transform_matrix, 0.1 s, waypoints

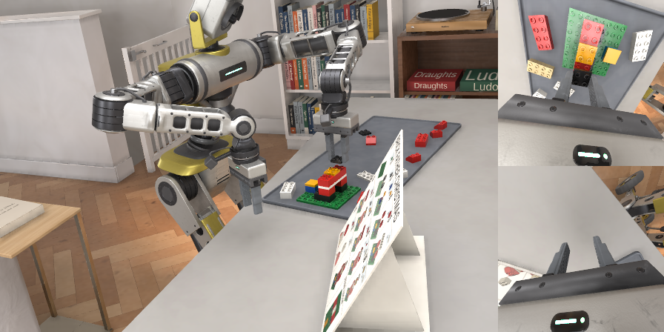R 371 -285 83, 0 0 -100, -92 40 0, 46. L 442 3 108, 0 0 -100, -100 -4 0, 31. Base. Camera 1234 -1235 717, -62 69 -38, 77 62 -13
right matrix: -0.400 -0.917 0.004 0.371 -0.917 0.400 -0.002 -0.285 0.001 -0.004 -1.000 0.083; gripper: 0.046
left matrix: 0.036 -0.999 -0.004 0.442 -0.999 -0.036 0.004 0.003 -0.005 0.004 -1.000 0.108; gripper: 0.031
base: 0.000 0.000 0.000

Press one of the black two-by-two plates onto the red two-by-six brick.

right matrix: -0.391 -0.920 0.005 0.371 -0.920 0.391 -0.001 -0.285 -0.001 -0.005 -1.000 0.083
left matrix: 0.032 -0.999 -0.003 0.443 -0.999 -0.032 0.000 0.000 0.000 0.003 -1.000 0.098; gripper: 0.001
